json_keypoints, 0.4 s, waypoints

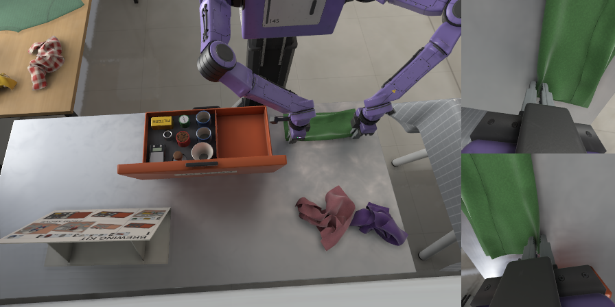R 431 10 15, 0 0 -100, 100 1 0, 12. L 429 262 15, 1 -1 -100, -100 -1 -1, 12. Base. Camera 958 -258 1111, -40 2 -92, 7 100 -1
{"right": {"points": [430.5, 9.3, 134.7, 414.8, 9.4, 14.6, 446.9, 9.8, 14.7]}, "left": {"points": [427.3, 262.8, 134.7, 413.1, 261.9, 14.5, 444.8, 262.2, 14.9]}, "base": [0.0, 0.0, 0.000]}

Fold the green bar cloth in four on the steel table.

{"right": {"points": [426.9, 9.2, 132.4, 416.2, 9.4, 12.4, 438.2, 9.7, 12.4]}, "left": {"points": [423.6, 263.5, 133.1, 412.5, 262.5, 13.0, 436.8, 262.7, 13.2]}}
